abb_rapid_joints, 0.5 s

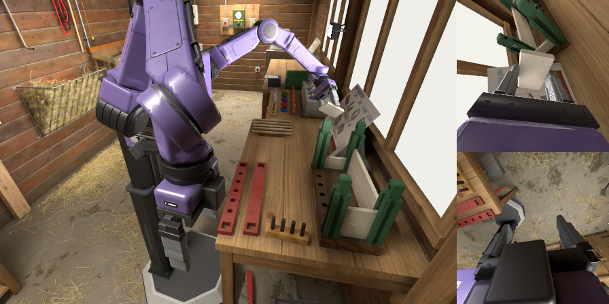R joints 158 -13 -48 115 48 -73 -39, 367 -459 328, 0 0 -100, 0 -100 0, 94. L joints 129 34 -17 70 78 -89 14, 583 410 238, 36 -76 -54, -58 27 -77, 55. Torso joints 836. Base. Camera 505 -679 638, -30 80 -53, 94 34 -2
T_ROB_R: MoveAbsJ [158.2,-12.8,-48.4,115.3,48.3,-72.9,-38.5], vmax, fine, tool0;
T_ROB_R: g_MoveTo 94.0;
T_ROB_L: MoveAbsJ [128.6,33.9,-16.8,69.8,78.1,-89.1,14.1], vmax, fine, tool0;
T_ROB_L: g_MoveTo 54.9;
Set_torso [835.6];
Set_base [0.0,0.0,0.0];

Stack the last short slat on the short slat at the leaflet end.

T_ROB_R: MoveAbsJ [158.3,-12.9,-48.4,115.4,48.3,-72.9,-38.5], vmax, fine, tool0;
T_ROB_L: MoveAbsJ [123.2,38.1,4.5,75.3,92.0,-91.2,-11.6], vmax, fine, tool0;
T_ROB_L: g_MoveTo 45.0;
